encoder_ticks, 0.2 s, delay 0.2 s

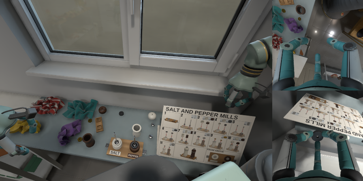R joints 85 96 -81 105 -129 124 101, 283 -563 321, -13 4 -99, 70 71 -6, 29, tips 0 -23 146, 19 11 146, -20 11 146. L joints 131 49 -126 129 -97 86 -113, 374 238 380, 0 0 -100, -92 -40 0, 60, tips 0 38 147, 33 -19 147, -33 -19 146. Torso joints 491. Base. Head -21 44. Camera 101 -31 750, 67 -26 -70, -36 -93 0
3010,3143,1122,3240,585,3458,3195,29,0,-23,146,19,11,146,-20,11,146,3541,2611,615,3518,950,3026,767,60,0,38,147,33,-19,147,-33,-19,146,491,0,0,2048,1809,2550

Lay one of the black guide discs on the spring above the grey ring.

2988,3040,1124,3421,648,3375,3365,15,0,-16,143,10,5,142,-10,8,143,3541,2611,615,3519,950,3026,768,60,0,38,147,33,-19,147,-33,-19,147,491,0,0,2048,1809,2550
